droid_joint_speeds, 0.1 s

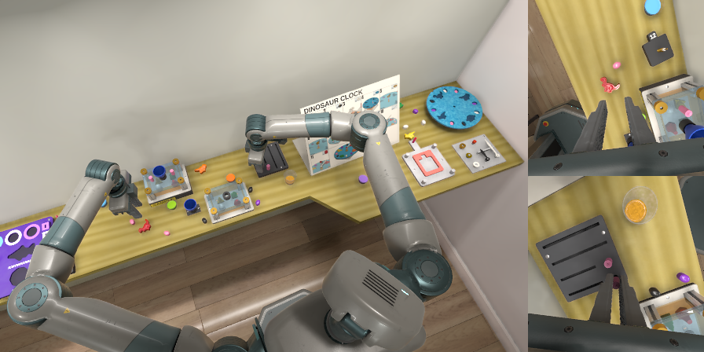R joints 88 20 -95 84 -92 84 8, 665 -66 905, 0 0 -100, -83 56 0, 11. L joints 105 53 -108 91 -82 83 -68, 641 393 988, 0 0 -100, 97 -24 0, 31. Torso joints 706. Base. Camera 61 143 2041, 44 -16 -88, -40 -92 -3

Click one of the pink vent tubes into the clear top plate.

[0.23, -0.18, 0.05, 0.02, 0.21, 0.14, 0.19, 1.00, 0.00, 0.00, 0.00, 0.00, 0.00, 0.01, 0.00, 0.76, -0.004, 0.000, 0.000, 0.00]
